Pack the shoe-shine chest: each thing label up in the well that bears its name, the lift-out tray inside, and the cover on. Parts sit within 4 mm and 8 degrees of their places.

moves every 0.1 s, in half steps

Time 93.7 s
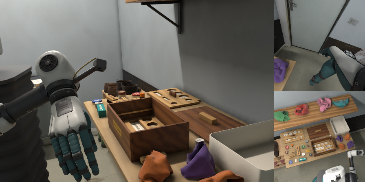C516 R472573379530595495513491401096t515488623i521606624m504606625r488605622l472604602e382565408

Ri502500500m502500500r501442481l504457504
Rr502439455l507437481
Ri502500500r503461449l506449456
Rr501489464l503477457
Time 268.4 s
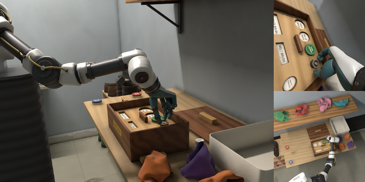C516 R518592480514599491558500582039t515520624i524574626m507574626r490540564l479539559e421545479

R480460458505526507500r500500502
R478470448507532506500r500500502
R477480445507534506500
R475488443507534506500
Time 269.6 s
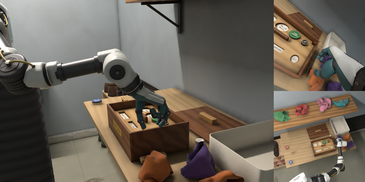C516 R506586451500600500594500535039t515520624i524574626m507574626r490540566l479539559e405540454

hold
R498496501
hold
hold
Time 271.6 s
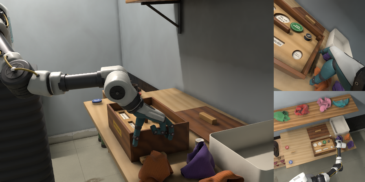C516 R506600451500600500594499535096t515488623i524604625m507606625r490540566l479539559e406545459

R497512503
R496512501
R496512501
R496514501
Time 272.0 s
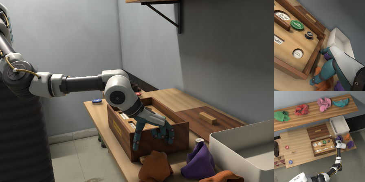C516 R506603451501600500594499535096t515488623i524604625m507606625r490540566l479539559e407546461

R498514501
R498512501
R497512503
R497512503
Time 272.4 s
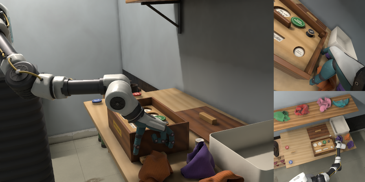C516 R506607451501600500594499535096t515488623i524604625m507606625r490540566l479539559e408547463

R497512503
R496512501
R496514501
R499516503
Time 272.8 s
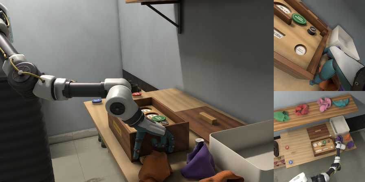C516 R506611451501600500594499535096t515488623i524604625m507606625r490540566l479539559e409548465

R499518503
R496516501
hold
R497498503
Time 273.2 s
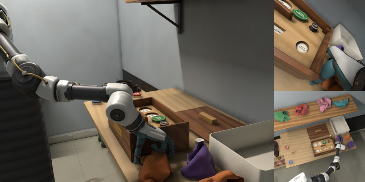C516 R506615451500600500594499535096t515488623i524604625m507606625r490540566l479539559e411548467

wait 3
R496496501
hold
Rt500516501i500488500m500488500
hold
Rt500510501i500489500m500488500
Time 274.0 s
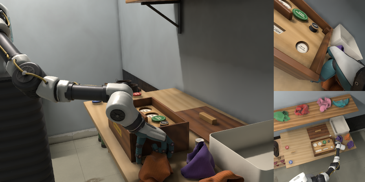C516 R506615451501600500594499535088t515496624i524597626m507600625r490540566l479539559e411548467

Rt500506501i500499500m500498500
Rt500512501i499494501m500494500r500500498l500500499
Rt500519501i499492502m499492500r500500497l501500497
R496486501t500520500i499491501m499491500
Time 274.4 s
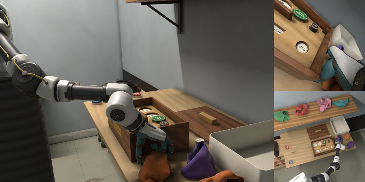C516 R506615451501600500594499535084t515498624i524597625m507597625r490540565l479539559e411548467

R496470501r500500497
R496450501m500491500r500500497l501500498
R496434501t501518501l500500498
R496418501r500500497l500500498
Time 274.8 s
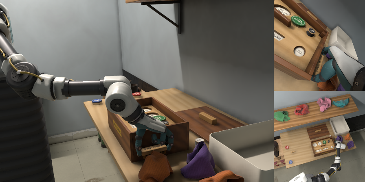C516 R507606451501600500594499535083t515499624i524597625m506597625r490540561l479539555e407547462

R496406501l500500498
R496402501r500501497l500501498
R497412503
R497442503
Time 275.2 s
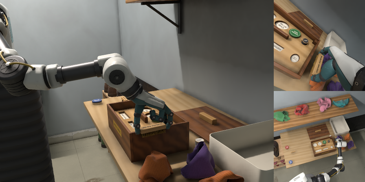C516 R506589451501600500594499535083t515499624i524597625m506597625r490540558l479540553e405540454

R499470503r500501498l500501498
hold
hold
Rr499502499l500501499
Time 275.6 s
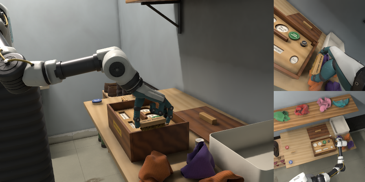C516 R506584451501600500594499535083t515499624i524597625m506597625r490542556l478541551e405539453

hold
hold
B496505504
B490514510
B482524517
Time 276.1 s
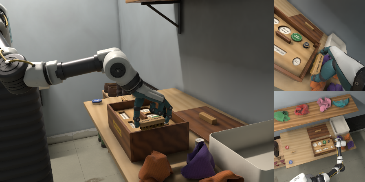C516 R505585456500600501593500537083t515499624i524597625m506597625r490543556l478542550e403539456

B476533523
B471539528
B469542531
B468542532
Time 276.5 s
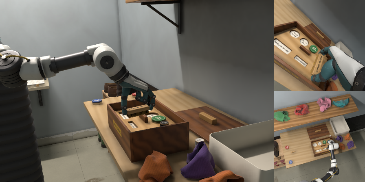C516 R493583483501600500589499545083t515499624i524597625m506597625r490543556l478542550e393539471

B469541531
B472538528
B477531522
B482524517
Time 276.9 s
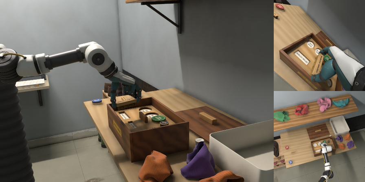C516 R482583505501600500586499551083t515499624i524597625m506597625r490543556l478542550e383539488

B490514511
hold
hold
hold
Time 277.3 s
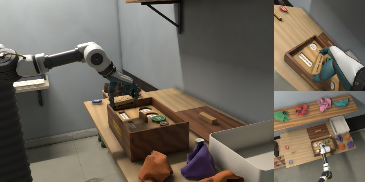C516 R481584508500600501585499552083t515499624i524597625m506597625r490543556l478542550e381539491

hold
hold
hold
hold
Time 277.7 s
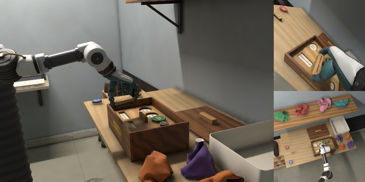C516 R481584509501600500585499553083t515499624i524597625m506597625r490543556l478542550e381539491

hold
hold
hold
R497496503500510500500
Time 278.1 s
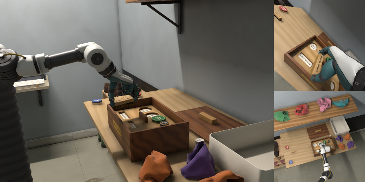C516 R481584509500600500585499552083t515499624i524597625m506597625r490543556l478542550e381539491

R496494506500522500500
R495494508499530498500
R497496510497534499500
R497498510498534501500
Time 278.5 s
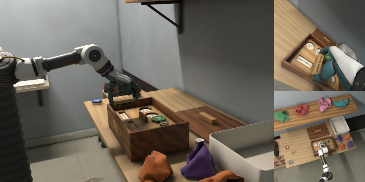C516 R481584510501600500595500531083t515499624i524597625m506597625r490543556l478542550e378541490

R497496510500536500500
R497496510500536500500
R497496510498536501500
R497496510498536501500
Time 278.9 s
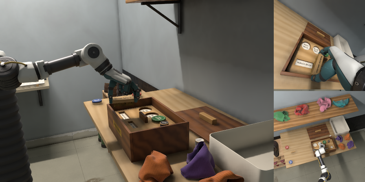C516 R481584512500600499600500504083t515499624i524597625m506597625r490543556l478542550e378546494

R497496510498536501500
R497496510500536500500
R497496510500536500500
R496498508498536501500
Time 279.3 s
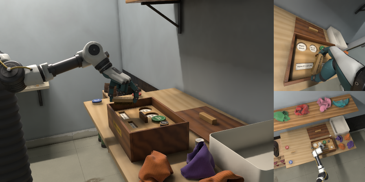C516 R481584514500600499597500476083t515499624i524597625m506597625r490543556l478542550e379551502

R497498510498536501500
R497496510498536501500
R496496508498536501500
R497498510498536501500
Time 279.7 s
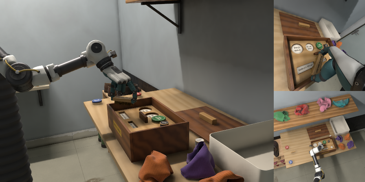C516 R481584515499600499587500450083t515499624i524597625m506597625r490543556l478542550e382555512

R499500509500536500500
R498500507500536500500
R496500508499536503500
R496500508499536503500
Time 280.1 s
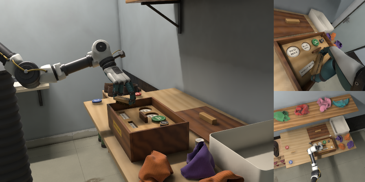C516 R481585517497600499570501428083t515499624i524597625m506597625r490543556l478542550e385555522

R497502510500536500500
R497508510500536500500
R495510508498536501500
R496514508498534501500
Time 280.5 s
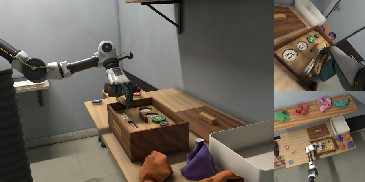C516 R480587519497600500548501412083t515499624i524597625m506597625r490543556l478542550e389552532

R496522508500532500500
R496532506500524500500
R497536503500516500500
R496522501500508500500
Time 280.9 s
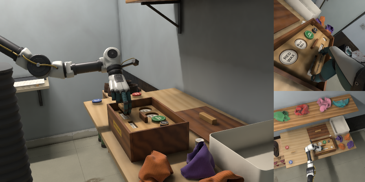C516 R481594519497600500533502406083t515499624i524597625m506597625r490543556l478542550e392549538

R496504501
hold
hold
R496498501498500501500
R497500499
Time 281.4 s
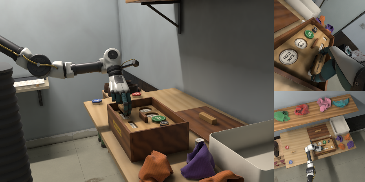C516 R480596520496600500532501405083t515499624i524597625m506597625r490543556l478542550e392549539

R497502499498500501500
R497502499
R496506501
R496508501
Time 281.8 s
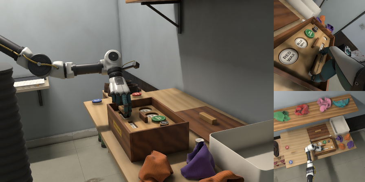C516 R480597519496600499532501405083t515499624i524597625m506597625r490543556l478542550e393549539

R496508500
R497506499
hold
R496496501
